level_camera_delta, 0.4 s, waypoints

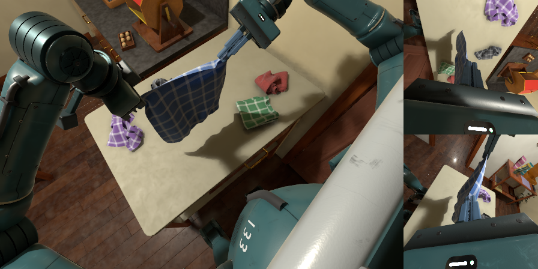R 22 331 368, -74 51 -44, -67 -62 40, 2. L -174 335 249, 4 95 31, -60 -23 77, 2. Base. Camera 1505, -8 90 43, 100 9 0

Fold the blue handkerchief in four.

R503507503500500500501 L504494492500497509501 B500500500
